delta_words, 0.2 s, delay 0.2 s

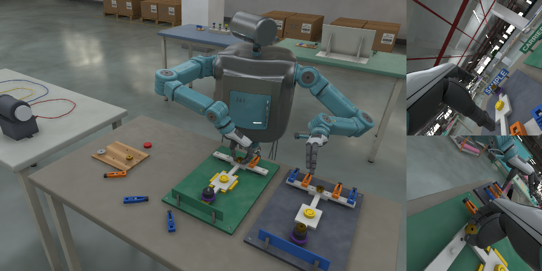R 162 700 1003, -2 100 -1, 94 2 -33, 19, tips 14 30 124, 23 65 125, 6 64 125. L 383 617 832, -13 71 -69, 39 68 62, 96, tips 15 12 123, 21 -106 124, 4 -106 125. Base. Camera 748, 1 51 86, 100 -2 0

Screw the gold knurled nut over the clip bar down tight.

R right 1 away 1 cw 34 tipright 1 close 15t503513496i499492498m500494498 L right 0i500500500m500500500 B500500500
